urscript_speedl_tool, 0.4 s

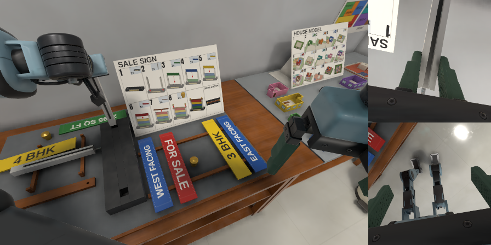R 186 216 109, -1 100 1, 97 1 -26, 110. L -281 265 460, -30 59 75, -93 0 -37, 24. Base. Head 15 46. Camera 561, 0 72 69, 100 0 0

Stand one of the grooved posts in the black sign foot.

speedl(in_tool([0.000, 0.000, 0.000, 0.00, 0.00, 0.00]), a=5) # right
rq_move(0) # right
speedl(in_tool([0.008, 0.000, 0.007, 0.01, -0.02, -0.01]), a=5) # left
rq_move(255) # left
set_base([0.000, 0.000, 0.000])
set_head([0.00, 0.00])
